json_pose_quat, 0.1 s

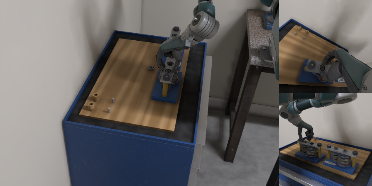R 423 -93 124, 0 0 -100, 96 -29 0, 29, tips 14 25 124, 24 69 125, 6 69 126, -10 40 65, -21 39 59. Base. Camera 334 950 831, 14 -77 -62, -98 -21 3
{"arm": {"position": [0.423, -0.093, 0.124], "rotation": [0.002, 0.804, 0.594, 0.001], "gripper": 0.029, "thumb": [0.014, 0.025, 0.124], "index": [0.024, 0.069, 0.125], "middle": [0.006, 0.069, 0.126], "ring": [-0.010, 0.040, 0.065], "little": [-0.021, 0.039, 0.059]}, "base": [0.000, 0.000, 0.000]}

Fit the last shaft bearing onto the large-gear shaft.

{"arm": {"position": [0.422, -0.091, 0.125], "gripper": 0.034, "thumb": [0.015, 0.022, 0.124], "index": [0.024, 0.072, 0.125], "middle": [0.006, 0.071, 0.125], "ring": [-0.010, 0.040, 0.066], "little": [-0.021, 0.039, 0.060]}}
